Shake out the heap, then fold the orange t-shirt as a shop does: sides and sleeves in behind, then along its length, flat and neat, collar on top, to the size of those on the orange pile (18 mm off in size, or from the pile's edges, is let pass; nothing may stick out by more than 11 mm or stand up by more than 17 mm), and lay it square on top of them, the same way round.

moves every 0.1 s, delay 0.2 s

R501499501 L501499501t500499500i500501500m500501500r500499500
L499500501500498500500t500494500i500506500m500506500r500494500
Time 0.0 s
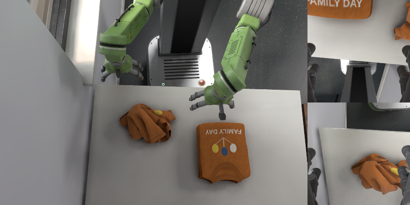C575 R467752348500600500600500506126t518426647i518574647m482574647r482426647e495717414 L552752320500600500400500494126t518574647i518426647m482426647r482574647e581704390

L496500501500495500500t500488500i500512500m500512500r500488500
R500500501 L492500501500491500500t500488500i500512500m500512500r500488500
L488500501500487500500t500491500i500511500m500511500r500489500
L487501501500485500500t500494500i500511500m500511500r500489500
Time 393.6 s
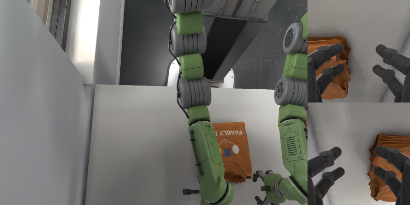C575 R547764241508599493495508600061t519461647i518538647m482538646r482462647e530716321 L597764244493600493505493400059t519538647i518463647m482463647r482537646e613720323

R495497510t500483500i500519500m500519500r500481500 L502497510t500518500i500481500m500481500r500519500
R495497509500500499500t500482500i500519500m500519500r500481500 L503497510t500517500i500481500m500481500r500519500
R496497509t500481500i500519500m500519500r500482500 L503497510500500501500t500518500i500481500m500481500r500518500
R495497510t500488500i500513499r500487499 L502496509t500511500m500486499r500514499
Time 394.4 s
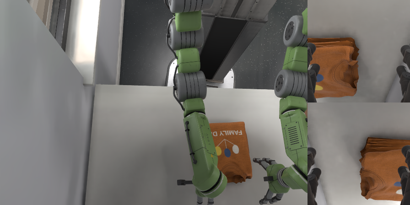C575 R543762247509599492495508600126t519427647i518574647m482574647r482427646e528719326 L599762251492599492505492400126t519572647i518426647m482426646r482574646e614722329

R495496509 L503497509
R495497510 L502497510
R495497510500499499500 L502496510
R496497510 L502496510
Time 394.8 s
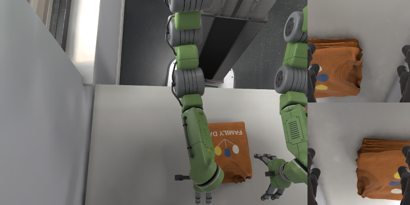C575 R541761251510599492496509600126t518425647i518574647m482574647r482426646e527720330 L600761255492599491506491401126t519574647i518426647m482426646r482574647e615722333

R496497509 L503497510
R495497509 L503497509
R495497509 L502497510500500501500
R495497510 L502497510
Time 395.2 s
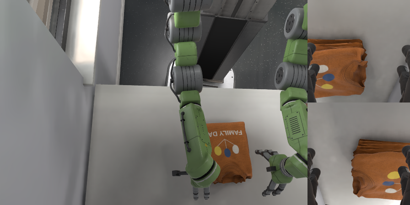C575 R539760254511599492495509599126t518425647i518574647m482574647r482426646e526721333 L601760258492599491505491401126t519574647i518426647m482426646r482574647e616723336

R496497510500500499500 L502497510
R496497510 L503497510499500500500
R495497509 L503497510
R495496509 L503497510
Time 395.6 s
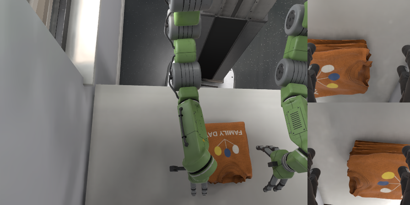C575 R537759258512599492495509599126t518425647i518574647m482574647r482426646e525722336 L602759262491599491506491401126t519574647i518426647m482426646r482574647e616723340

R495496510499500499500 L502497509
R496497510 L502496509
R496498510 L503497510
R495497509 L503497510
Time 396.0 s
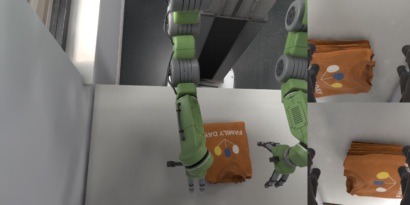C575 R535758261513599491495510599126t518425647i518574647m482574647r482426646e524722339 L603758265491599490506490401126t519574647i518426647m482426646r482574647e617723343

R495497510 L502497510500500501500
R495496509500499499500 L502497510
R496497509 L502497510
R496497510 L502497509499500500500
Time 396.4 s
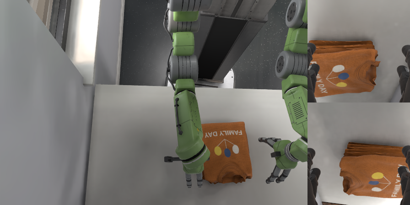C575 R533757265513599490495510599126t518425647i518574647m482574647r482426646e523723343 L604757269491599490506490401126t519574647i518426647m482426646r482574647e618723347

R495497510 L503497509
R495497509 L503497510
R497497507 L502497508
R498498506500500499500 L501498506
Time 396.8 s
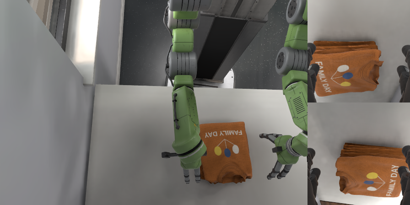C575 R531756268514599491494510599126t518425647i518574647m482574647r482426646e522723346 L605756273490599489506489401126t519574647i518426647m482426646r482574647e618723350

hold
R499500502500500500500
R500500501
hold
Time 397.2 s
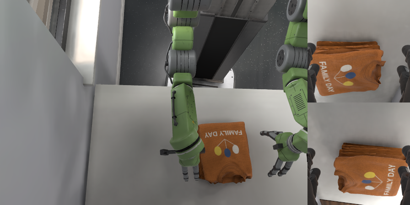C575 R531755270515598490494511599126t518425647i518574647m482574647r482426646e522723347 L605755275490599489506489401126t519574647i518426647m482426646r482574647e619723352

hold
hold
R500500501
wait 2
Lm500501500r500499500
L498499500500503500500t500494500i500506500m500507500r500494500
L496499498500507499500t500488500i500511500m500512500r500488500
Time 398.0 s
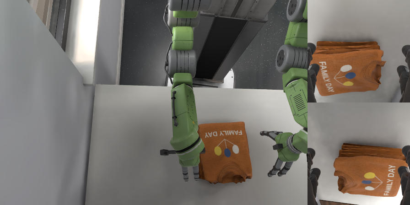C575 R531755270515598491494510599126t518425647i518574647m482574647r482426646e522723347 L605755275491599489506489401126t519574647i518426647m482426646r482574647e618723352

L493500496500511498500m500512500r500489500
L490500495499514498500t500491500i500510499m500512500r500489500
L489500495499516498500t500494500i500510499m500512500r500489500
L489500495500516498500t500494500i500510500m500505500r500490500
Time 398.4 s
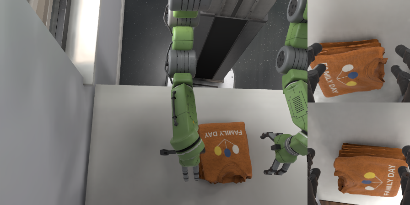C575 R531755270515598491494510599126t518425647i518574647m482574647r482426646e522723347 L603755273491599490494490401109t519562647i518437647m482438647r482562647e618722351

L490500495500516497500t500495500i500504500m500505500r500496500
L490500494499516497500t500494500i500504500m500503500r500497500
L489501495499516498500t500502500i500506500m500507500r500495500
L489501495500516498500t500493500i500519499m500519499r500481499
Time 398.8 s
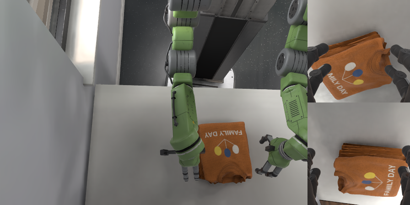C575 R531755270515598491494510599126t518425647i518574647m482574647r482426646e522723347 L599756271493599492471490405093t519555647i518446647m482447647r482553647e617720347

L489501495500517498500t500499500i500501500m500501500r500499500
L489501495499517498500t500493500i500505500m500504500r500495500
L490502495499516498500t500500499i500491500m500490500r500509500
L490502496499516497500
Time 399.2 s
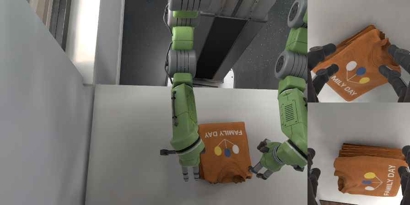C575 R531755270515598491494510599126t518425647i518574647m482574647r482426646e522723347 L594756268494600494449491414079t519551647i518456647m482457647r482544647e615718344

L489502496500516497500m500494500
L489502495500516498500
L489503495500516498500
L490503496499516498500
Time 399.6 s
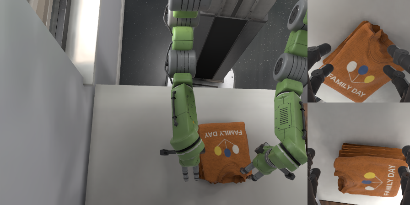C575 R531755270515598491494510599126t518425647i518574647m482574647r482426646e522723347 L590758266497600495430494428085t519551646i518450647m482449647r482550647e613717341

L489503496499516498500
L490503496499516498500
L490503496500516498500
L489504496500515498500
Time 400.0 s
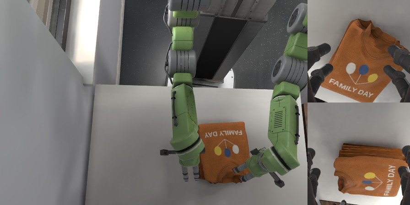C575 R531755270515598491494510599126t518425647i518574647m482574647r482426646e522723347 L585759263499600495416496446086t519551646i518449647m482449647r482550647e611716338

L489505495500514499500
L490508496501514499500
L490510496502514500500
L490512496502513500500
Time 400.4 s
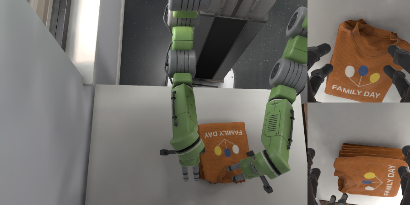C575 R531755270515598491494510599126t518425647i518574647m482574647r482426646e522723348 L581761261500600495406498466086t519551646i518449647m482449647r482551647e608715335

L490514496502513500500
L490514497501512500500
L492512497501510500500
L494508499501508500500
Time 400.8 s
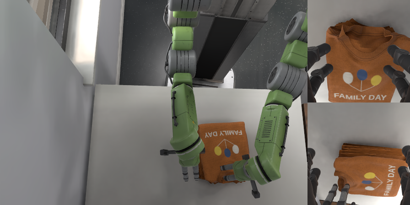C575 R531755270515598491494510599126t518425647i518574647m482574647r482426646e522723348 L577767259500600499401500485086t519551646i518449647m482449647r482551647e606715331

R501499501 L497504500
hold
hold
hold
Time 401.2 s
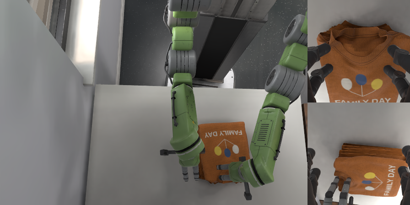C575 R531755270515598491494510599126t518425647i518574647m482574647r482426646e522723348 L574770258500600500400500494086t519551646i518449647m482449647r482551647e604715329

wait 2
L500501500
L500503500
L501506501
L501508501
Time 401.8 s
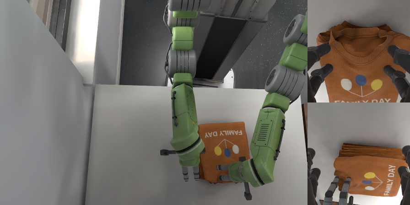C575 R531755270515598491494510599126t518425647i518574647m482574647r482426646e522723347 L574771258500600500400500493086t519551646i518449647m482449647r482551647e604715329

L501508501
L500508500
L500508500499501501500
L501508500
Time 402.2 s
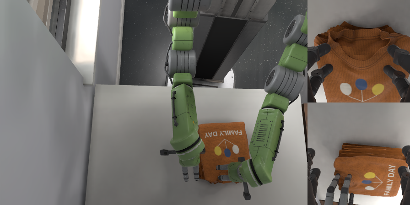C575 R531755270515598491494510599126t518425647i518574647m482574647r482426646e522723347 L575774258500600500400500494086t519551646i518449647m482449647r482551647e604717329

L501506500
L500504501500500500500
L500502501
hold
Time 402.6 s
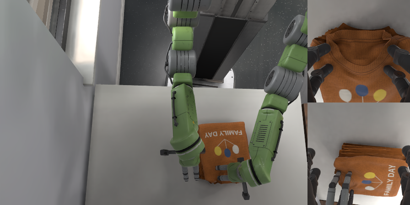C575 R531755270515598491494510599126t518425647i518574647m482574647r482426646e522723347 L575777257499600500400499494086t519551646i518449647m482449647r482551647e605718329

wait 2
Lt500501500i500499500m500499500r500501500
L500500501t500504500i500496500m500496500r500504500
L500502501
L500503500r500504500
L500503500
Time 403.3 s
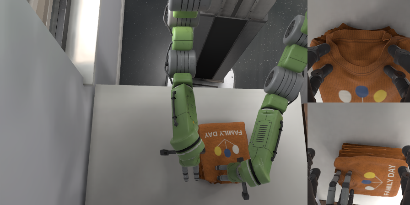C575 R531755270515598491494510599126t518425647i518574647m482574647r482426646e522723347 L575778257500600500400500494088t519552646i518448647m482448647r482551647e605718329

L500503501
L501503501
L501503501
L500503500
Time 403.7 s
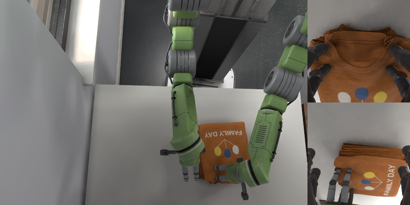C575 R531755270515598491494510599126t518425647i518574647m482574647r482426646e522723347 L574779257500600500400500494093t519555646i518446647m482446647r482554647e605719329

L500503500
L500503500i500499500m500499500
L500504501500500499500r500501500
L500505501
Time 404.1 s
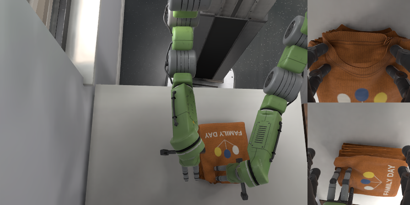C575 R531755270515598490494510599126t518425647i518574647m482574647r482426646e522723347 L574780257499600500400499494093t519555646i518445647m482446647r482555647e605719329

L500505500m500499500
L500499501
L501499501r500502500
L501501501
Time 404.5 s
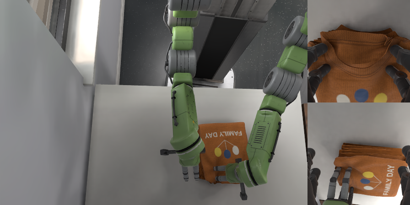C575 R531755270515598490494510599126t518425647i518574647m482574647r482426646e522723347 L574781257500600500400500494094t519555646i518445647m482445647r482554647e604719328

hold
Lr500502499
hold
Li500501500r500503500
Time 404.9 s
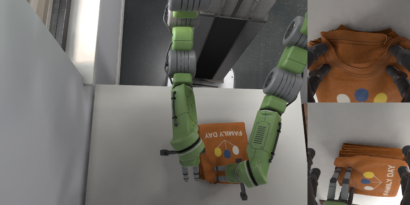C575 R531755270515598491494510599126t518425647i518574647m482574647r482426646e522723347 L574780257500600500400500494094t519555646i518445647m482445647r482554647e604719328

hold
hold
hold
hold
Lr500502500
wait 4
L501499501
L501496501
L501493501
L500491501r500501500
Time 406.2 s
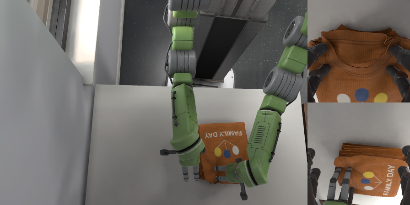C575 R531755270515598491494510599126t518425647i518574647m482574647r482426646e522723347 L574780257500600500400500494094t519555646i518445646m482445647r482555647e604719328

L500490501
L500489502r500499500
L501489501
L501489501
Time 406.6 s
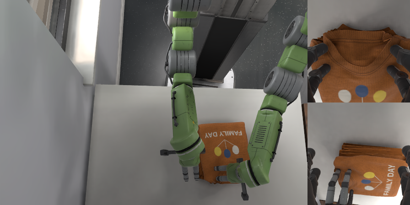C575 R531755270515598491494510599126t518425647i518574647m482574647r482426646e522723347 L574777257500600500400500494093t519555646i518445646m482445647r482556647e604718329

L501490502501500500500
L500490504
L501492504
L501494503
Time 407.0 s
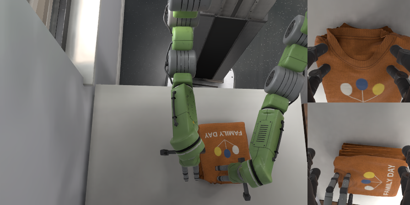C575 R531755270515598491494510599126t518425647i518574647m482574647r482426646e522723347 L575773257500600500400500494093t519555646i518445646m482445647r482556647e604716328

hold
hold
hold
L500499501
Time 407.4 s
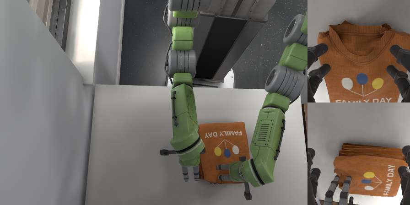C575 R531755270515598491494510599126t518425647i518574647m482574647r482426646e522723347 L575770258500600500400500494093t519555646i518445646m482445647r482556647e605715329

hold
L500499503t500506500i500494500m500495500r500505500
L499499505t500510500i500488500m500489500r500511500
L498499508t500513501i500484500m500484500r500516500
L497499510t500511501i500486500m500486500r500514500
L497499512i500491500m500491500
